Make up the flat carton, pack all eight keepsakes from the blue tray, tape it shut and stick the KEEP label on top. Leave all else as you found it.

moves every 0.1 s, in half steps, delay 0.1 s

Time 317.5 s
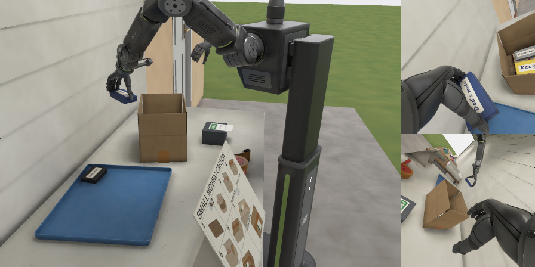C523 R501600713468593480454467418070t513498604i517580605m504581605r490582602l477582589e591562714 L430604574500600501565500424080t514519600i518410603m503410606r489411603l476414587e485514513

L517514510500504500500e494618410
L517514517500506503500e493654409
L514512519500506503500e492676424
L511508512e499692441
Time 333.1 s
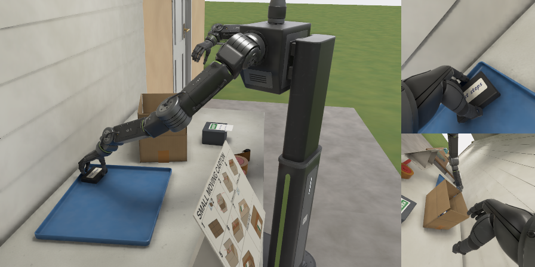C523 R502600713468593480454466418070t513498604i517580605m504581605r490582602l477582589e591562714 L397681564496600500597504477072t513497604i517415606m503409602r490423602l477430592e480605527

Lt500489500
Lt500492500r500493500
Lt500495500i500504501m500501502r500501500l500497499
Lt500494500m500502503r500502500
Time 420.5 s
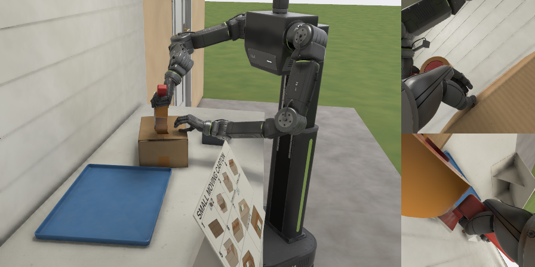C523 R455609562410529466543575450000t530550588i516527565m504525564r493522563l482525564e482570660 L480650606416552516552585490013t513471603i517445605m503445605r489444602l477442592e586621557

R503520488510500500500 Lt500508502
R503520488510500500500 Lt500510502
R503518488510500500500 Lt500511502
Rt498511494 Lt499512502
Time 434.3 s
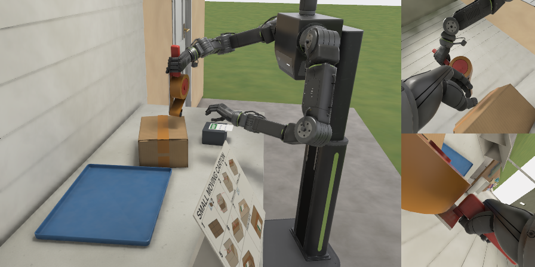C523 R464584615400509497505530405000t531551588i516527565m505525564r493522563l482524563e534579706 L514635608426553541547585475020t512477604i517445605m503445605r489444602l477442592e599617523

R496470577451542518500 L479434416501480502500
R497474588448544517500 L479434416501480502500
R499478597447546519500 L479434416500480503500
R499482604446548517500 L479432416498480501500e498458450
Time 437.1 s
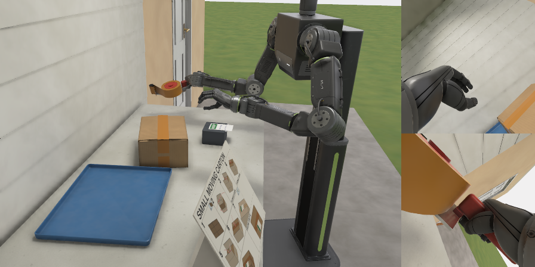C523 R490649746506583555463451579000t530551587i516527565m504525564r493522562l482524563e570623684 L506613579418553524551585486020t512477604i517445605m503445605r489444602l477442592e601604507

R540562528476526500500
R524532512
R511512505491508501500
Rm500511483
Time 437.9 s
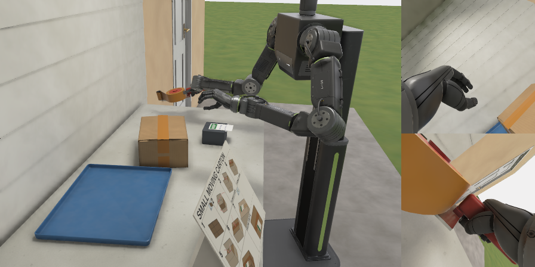C523 R495658749514589544473460588000t530551587i516527565m504525564r493522562l482524563e568622684 L505613579418553524551585486020t512477604i517445605m503445605r489444602l477442592e601604507

R503496498497500507500
hold
hold
hold
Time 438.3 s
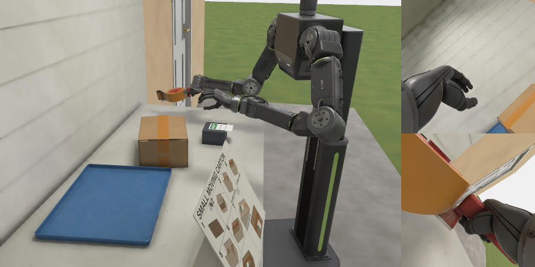C523 R495658749512589544473460588000t530551587i516527565m504525564r493522562l482524563e568622684 L506613579418553524551585486020t512477604i517445605m503445605r489444602l477442592e601604507

R504514499498500504500
R508536501m500511483
R511558502
R512570503497498502500
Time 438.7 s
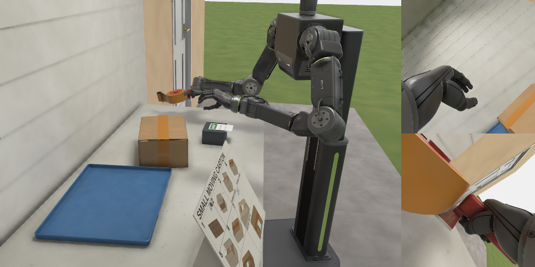C523 R496663749512589544474460588000t530551587i516527565m505525564r493522562l482524563e568622684 L506613579418553524551585486020t512477604i517445605m503445605r489444602l477442592e601604507

R512572503
R512566503
R508552501
R507540500498500504500
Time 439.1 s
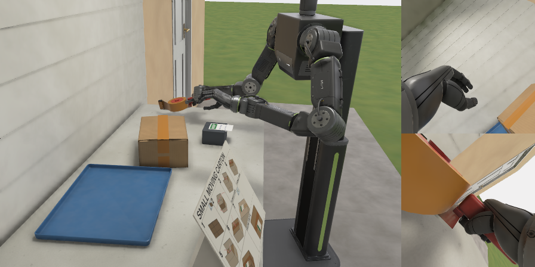C523 R498675750512589543473461588000t530551587i516527565m505525564r493522562l482524563e567622685 L506613579418553524551585486020t512477604i517445605m503445605r489444602l477442592e601604507

R503530498
R502524499
Rt499510494
hold
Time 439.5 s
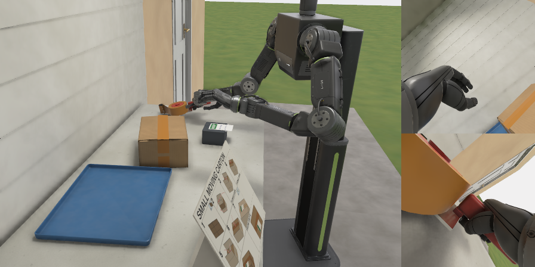C523 R498680750512589543473461588000t530551587i516527565m505525564r493522562l482524563e565620686 L506613579418553524551585486020t512477604i517445605m503445605r489444602l477442592e601604507

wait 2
R503496498
Rt498510494r498512478
R502498499498500501500t498501501i501505493m500506492r499508489l500506485
R502498499t498492508i501503510m500506502r499505494l500505486
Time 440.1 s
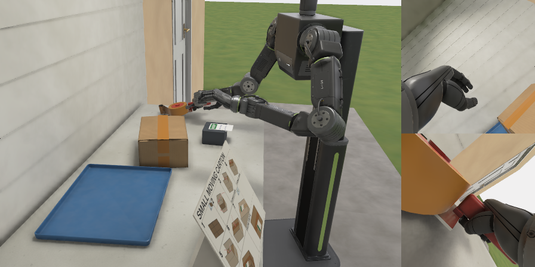C523 R498681750512590543473461588000t531551588i516527565m505526565r493522563l481525563e565621686 L506613579418553524551585486020t512477604i517445605m503445605r489444602l477442592e601604507

Rt493472517i502518533m500517525r499508512l500502496
Rt488456516i502546540m499542538r498525533l498512518
Rt488456509i503554530m499557534r497552537l495539526
Rt489464500i500542508m499547517r498558525l495553518
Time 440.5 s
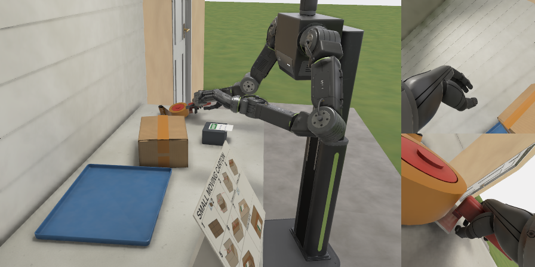C523 R498680750511590543473461588021t523519606i518555605m505550598r491536587l480532576e565621686 L506613579418553524551585486020t512477604i517445605m503445605r489444602l477442592e601604507

Rt492478497i499520498m499521503l495549503
Ri499509497m500510499l501526495
Rr500508499l502511495
hold
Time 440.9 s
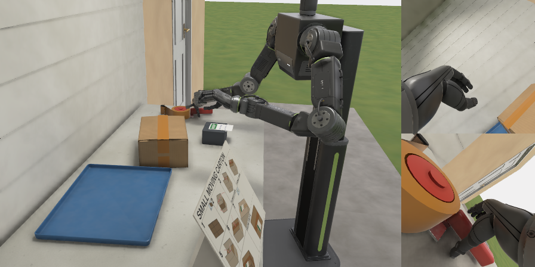C523 R498680750511590542473462588081t513490604i518587605m503586606r489587602l474586587e565621686 L506613579418553524551585486020t512477604i517445605m503445605r489444602l477442592e601604507

R501486494r500502500
R498466487502500499500
R495444479l500502499
R494428475
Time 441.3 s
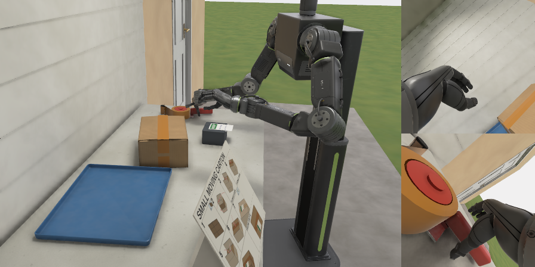C523 R497676748512590543473462588081t513490603i518589604m504589605r489590602l477586587e567622684 L506613579418553524551585486020t512477604i517445605m503445605r489444602l477442592e601604507

R495420472502500499500
R496414474
R495400479
R497386485
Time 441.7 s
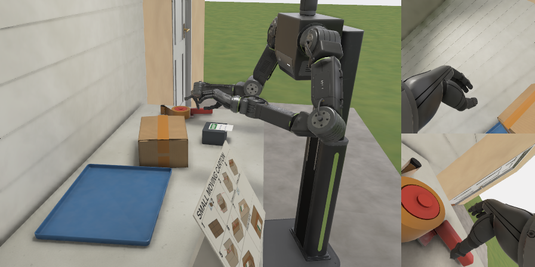C523 R496662744512589543473461588081t513490603i518589604m504589605r489590602l476588586e570623681 L506613579418553524551585486020t512477604i517445605m503445605r489444602l477442592e601604507

R499390491
R501408494
R502438496
hold
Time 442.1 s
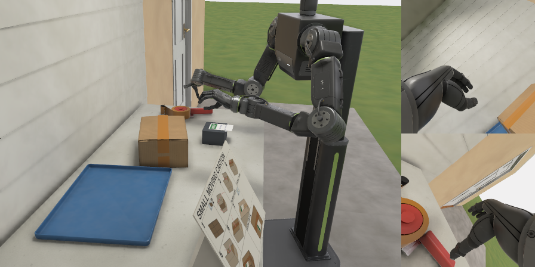C523 R496647743512589543473461588081t513490603i518589604m504589605r489590602l476588586e569623679 L506613579418553524551585486020t512477604i517445605m503445605r489444602l477442592e601604507

hold
hold
hold
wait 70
B504492494
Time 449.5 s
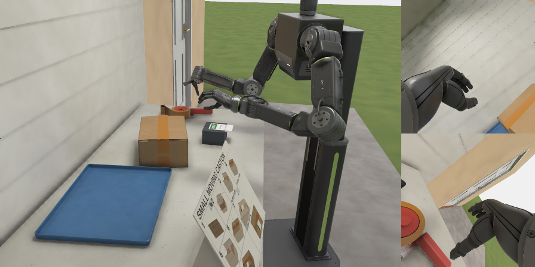C523 R496645743512589543473461588081t513490603i518589604m504589605r489590602l476588586e569623679 L506613579418553524551585486020t512477604i517445605m503445605r489444602l477442592e601604507

B510479484
R497504507499500498500 B516465474
B519458469
B519459470
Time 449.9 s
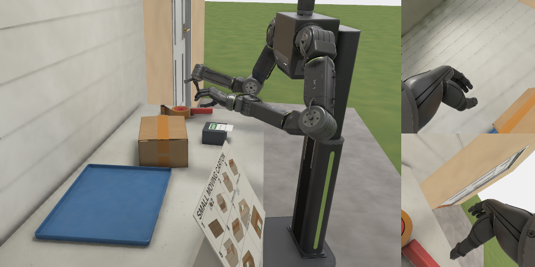C523 R497644758515589543478461589081t513490603i518589604m504589605r489590602l476588586e566623695 L498613594420552528550585483020t512477604i517445605m503445605r489444602l477442592e586605521

B514469477
R509490489 B507484488
hold
hold
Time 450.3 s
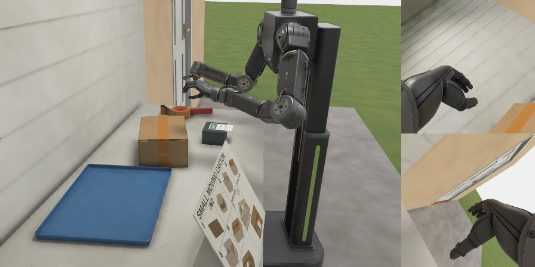C523 R498647778518590540482462591081t513490603i518589604m504589605r489590602l476588586e565623705 L490613614422553532549585480020t512477604i517445605m503445605r489444602l477442592e578604530

hold
hold
hold
hold
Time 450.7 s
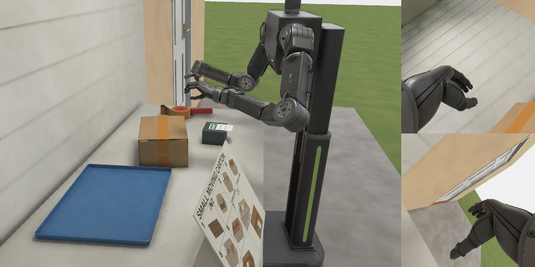C523 R499645775518589541482461591081t513490603i518589604m504589605r489590602l476588586e565623704 L491613611421553533549585480020t512477604i517445605m503445605r489444602l477442592e578604530

hold
hold
hold
hold
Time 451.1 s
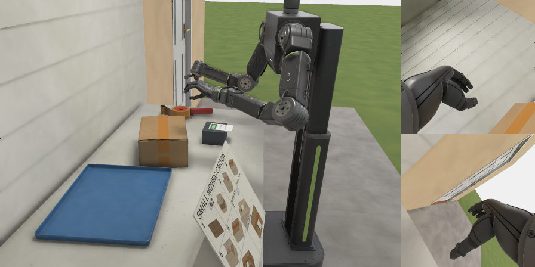C523 R499645775517589541482461591081t513490603i518589604m504589605r489590602l476588586e565623704 L491613612421553533549585480020t512477604i517445605m503445605r489444602l477442592e578604530

hold
hold
hold
hold
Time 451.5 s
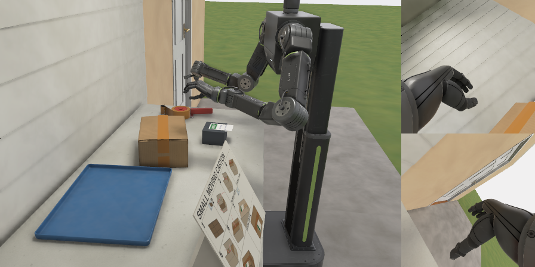C523 R499645775518589541482462591081t513490603i518589604m504589605r489590602l476588586e565623704 L491613612421553532549585480020t512477604i517445605m503445605r489444602l477442592e578604530

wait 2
L518512512499498498500t500505500i500494500m500494500r500495500l500495500
L536528523t500506500r500494500l500494500
L561548540499494496500
L580564553498494494500
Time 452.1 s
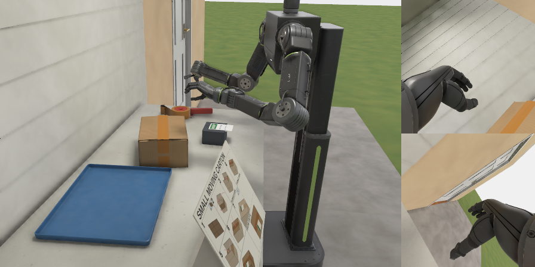C523 R499645775518589541482462591081t513490603i518589604m504589605r489590602l476588586e565623704 L494616614421553531550585480029t512482604i517440605m503440605r489439602l477438592e580607532

L592574562498492494500i500499500m500499500
L596578564497492492500e554546555
L597578566497492492500e554544557
L598578565497492492500e553538560
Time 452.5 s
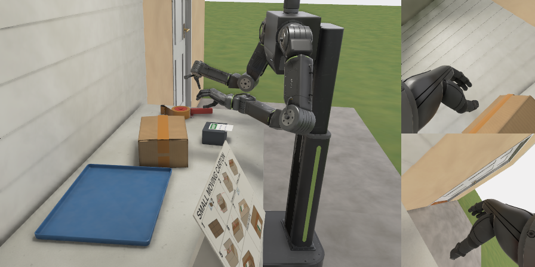C523 R499645775518589541482462591081t513490603i518589604m504589605r489590602l476588586e565623704 L508628624422557527554582482032t512483604i517439605m503438605r489438602l477437592e589615541

L598580565497492492500e556536563
L598580565499492491500e555532566
L598580565499492491500e552528569
L598580565499492491500
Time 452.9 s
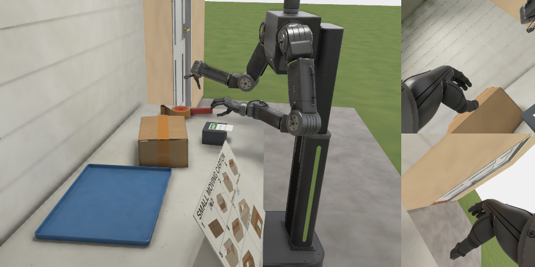C523 R499645775518589541482462591081t513490603i518589604m504589605r489590602l476588586e565623704 L524642634423560522558580484032t512483604i517438605m503438605r489438602l477437592e599621552

L598578565497492492500
L598578565497492492500
L596578564497492492500
L593576561499492491500
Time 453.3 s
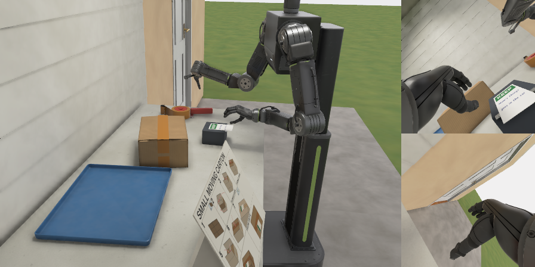C523 R499645775518589541482462591081t513490603i518589604m504589605r489590602l476588586e564623704 L540655645425564518562577486032t512483604i517438605m503438605r489438602l477437592e606624565

L579562551
L561546540498496494500
L536528523
hold
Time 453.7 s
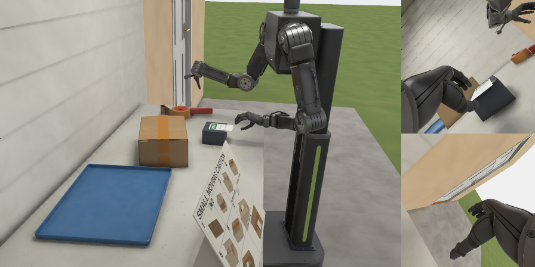C523 R499645775518589541482462591081t513490603i518589604m504589605r489590602l476588586e564623704 L552665653426566514565575487032t512483604i517438605m503438605r489438602l477437592e610625575

hold
hold
hold
hold
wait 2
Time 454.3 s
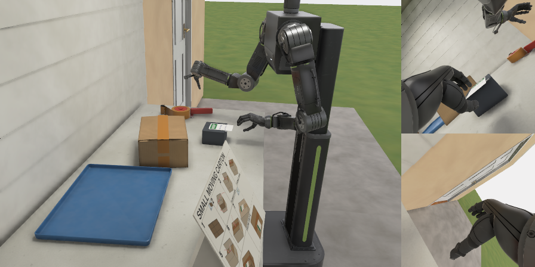C523 R499645775518589541482462591081t513490603i518589604m504589605r489590602l476588586e564623704 L553666654427567514566574487032t512483604i517438605m503438605r489438602l477437592e610625575

L500500497
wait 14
L488504501
L475508503t500497500i500503500m500503500r500503500l500502500
L462510505i500502500m500501500r500504500l500504500
L457512506500498500500t501492499i500504500m500502500
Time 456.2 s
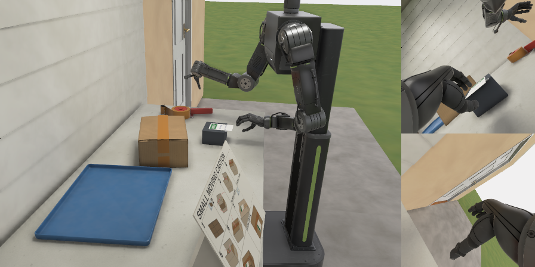C523 R499645775518589541482462591081t513490603i518589604m504589605r489590602l476588586e564623704 L551667654427567514565574487030t512482604i517440605m503440605r489439602l477437592e608626576

L457508506t500499500i500501500
L457504506t500494499i500504499m500502500
L462502505t500501500i500501500m500502500
L468500503t500497500i500503500m500501500
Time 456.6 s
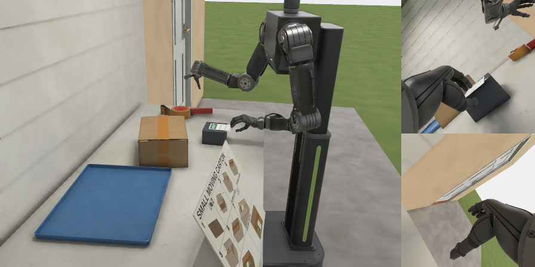C523 R499645775518589541482462591081t513490603i518589604m504589605r489590602l476588586e564623704 L544669656427567513566574488022t513477604i517443605m503441605r489442602l477440592e605627579

L480498502t500502500i500499500m500501500
Li500499500
Lt500502500
Lt500499500i500502500m500502500r500503500l500503500
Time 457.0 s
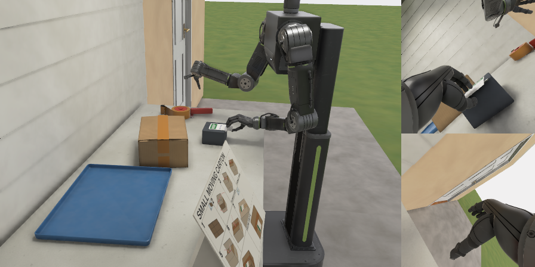C523 R499645775518589541482462591081t513490603i518589604m504589605r489590602l476588586e564623704 L540669656427567513566574488022t513478604i517443605m503442605r489442602l477440592e603627579

Lt500497500i500504500m500505500r500505500l500505500
Li500504500r500505500l500505500
L502500499t500497500i500504500m500505500r500505500l501506500
Li500504500m500505500r500505500l501506500
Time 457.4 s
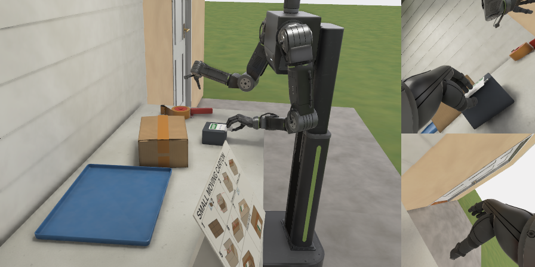C523 R499645775518589541482462591081t513490603i518589604m504589605r489590602l476588586e564623704 L540669656427567513566574488016t513476604i517446605m503447605r489447602l476445592e603627579

Lt500497500i500504500m500505500r500505500l500506500
Li500505500m500505500r500505500l500506500
Lt500497500i500505500m500503500r500505500l500506500
Lt500497501i500505500m500500499r500505500
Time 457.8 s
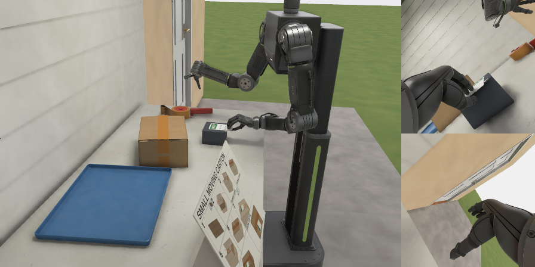C523 R499645775518589541482462591081t513490603i518589604m504589605r489590602l476588586e564623704 L540669656427567513566574488009t513473604i517451605m503451606r489453602l477452592e603627579

Lt500497500i500505500m500500499r500505500
Lt500498500i500500499r500503500
Lt500495498i500504498m500503500l500501500
L500502497502500499500t501492498i500505498r501503499
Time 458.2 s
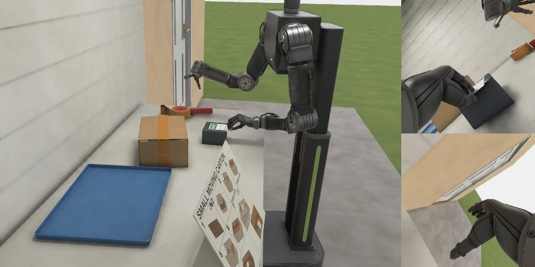C523 R499645775518589541482462591081t513490603i518589604m504589605r489590602l476588586e564623704 L540669656427567513565575488007t513472605i517453606m503451605r489455603l477456592e603627579

Lt501493498
Lt501493498m500502499
Lm500503499
Lt500492497i499505498
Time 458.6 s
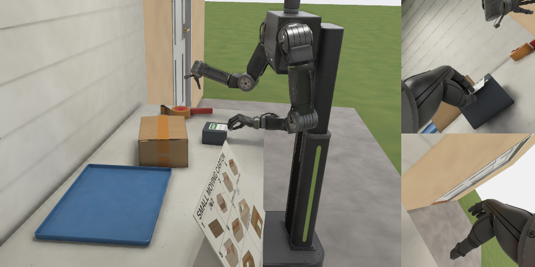C523 R499645775518589541482462591081t513490603i518589604m504589605r489590602l476588586e564623704 L540668656427567514565575488004t513471604i517455605m503452605r489455603l477457592e603627579

Lt500491497r500504498
hold
Lt501489496i500506497m501504498
L506498495
L514492495t501487495i500507497m501505498
L521484495
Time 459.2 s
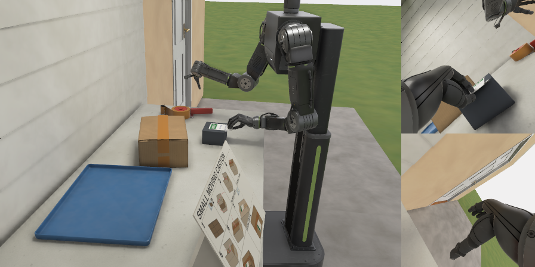C523 R499645775518589541482462591081t513490603i518589604m504589605r489590602l476588586e564623704 L540668656427567514565575488001t513467603i518455605m504453605r489455603l477457592e604627579

L528478495t500492497i499509497m500505498r501505498l500501500
L531464492
L527452493i499509497
L516442496t501492497
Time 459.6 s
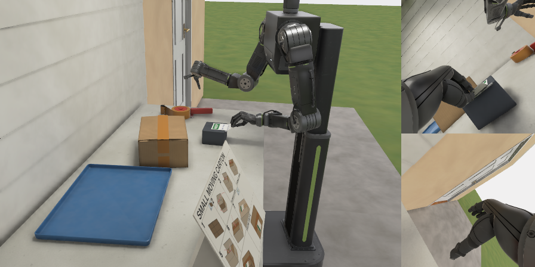C523 R499645775517589541482462591081t513490603i518589604m504589605r489590602l476588586e565623704 L544663655427567514566574488000t513466602i517457604m504456604r489459601l477457592e607626576

L510438497
L512426496l500501500
L516412496
L520398493
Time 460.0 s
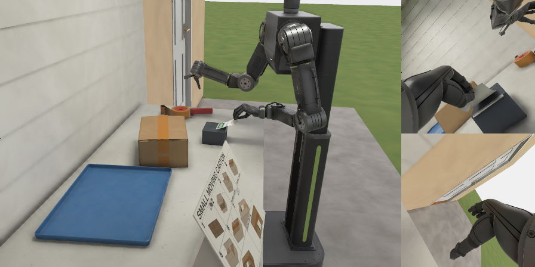C523 R499645775518589541482462591081t513490603i518589604m504589605r489590602l476588586e564623704 L546653655427567514566574488000t513466603i517458604m504456604r490460601l477458592e610625574

L521394495
L518404494
L515420497
L509446496
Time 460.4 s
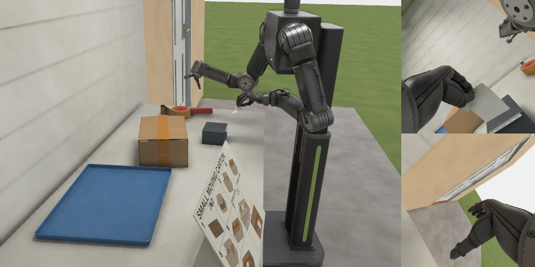C523 R499645775518589541482462591081t513490603i518589604m504589605r489590602l476588586e564623704 L549635655428568514566574488000t513466603i517458604m504456604r490460601l477459592e617623572

hold
hold
hold
hold
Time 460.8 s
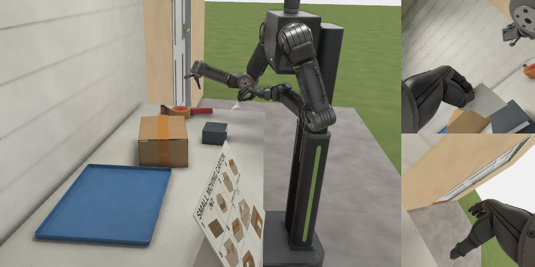C523 R499645775518589541482462591081t513490603i518589604m504589605r489590602l476588586e564623704 L550632654427567514566574488000t513466603i517458604m504456604r490460601l477459592e618622572

hold
hold
hold
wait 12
Lt502492498i500508497
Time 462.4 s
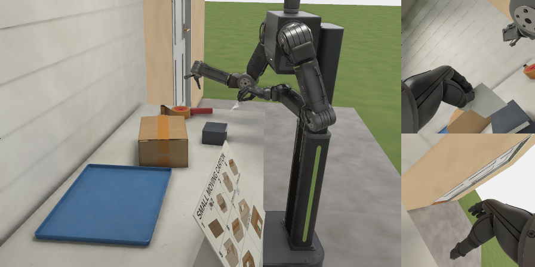C523 R499645775518589541482462591081t513490603i518589604m504589605r489590602l476588586e564623704 L550632654427567514566574488000t513466603i517458604m504456604r490460601l477459592e618622572

hold
hold
hold
hold
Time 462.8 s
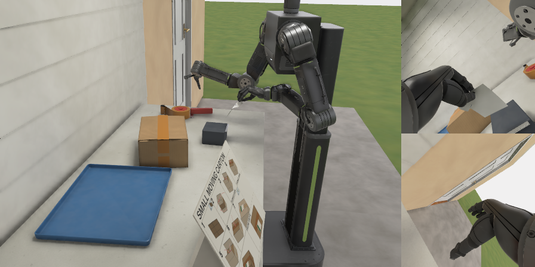C523 R499645775518589541482462591081t513490603i518589604m504589605r489590602l476588586e564623704 L550632654427567514566574488000t513467603i519459605m504456604r490460601l477459592e618622572

Lt501490497i498507497m500503500l500501500
hold
hold
Lt502490496i499509496m500504498l500501500
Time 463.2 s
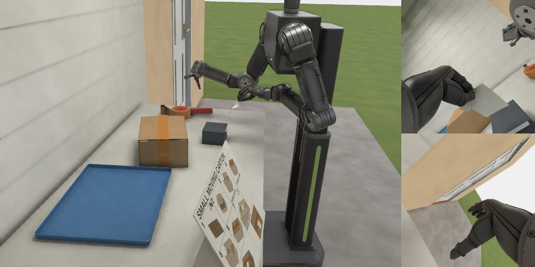C523 R499645775518589541482462591081t513490603i518589604m504589605r489590602l476588586e564623704 L550632654427567514566574488000t513466604i518458605m504456605r490460601l476459592e618622572

hold
hold
hold
hold
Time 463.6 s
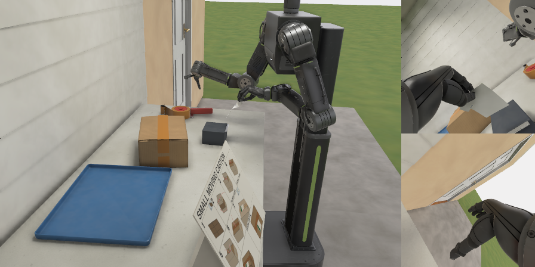C523 R499645775518589541482462591081t513490603i518589604m504589605r489590602l476588586e564623704 L550632654427567514566574488000t513467604i519459605m504457605r490460601l476460592e618622572

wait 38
Lt503489496i498509496
hold
hold
L491494491500506500500
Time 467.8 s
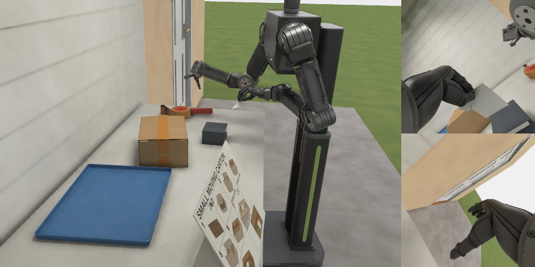C523 R499645775518589541482462591081t513490603i518589604m504589605r489590602l476588586e564623704 L550632654427567514566574488000t513467604i517459605m504457605r490460601l476460592e618622572

L473488483501514502500
L447478467501528502500
L423468455501538502500
L407460443502546503500e400488389
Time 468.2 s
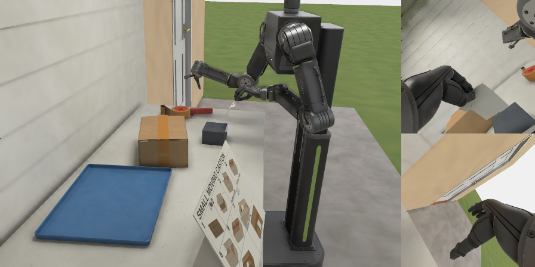C523 R499645775517589541482462591081t513490603i518589604m504589605r489590602l476588586e564623704 L542629651429567523564574480000t513467604i517459605m504457605r490460601l476460592e612623564

L400456439502550503500e378476379
L395454440504552505500e362456373
L395452440502552503500e359436377
L395456440504552502500e365416385
